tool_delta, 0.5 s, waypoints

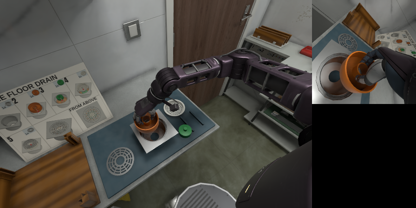R -81 481 315, -2 100 8, -95 0 -32, 29, tips 13 18 104, 21 59 105, 6 59 105, -8 34 48, -18 34 44. Base. Camera 1512, -7 77 63, 100 9 0

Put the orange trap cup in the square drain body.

R527483505500499502485t503524493i498488497m499489497r500500500l500501499 B500500500
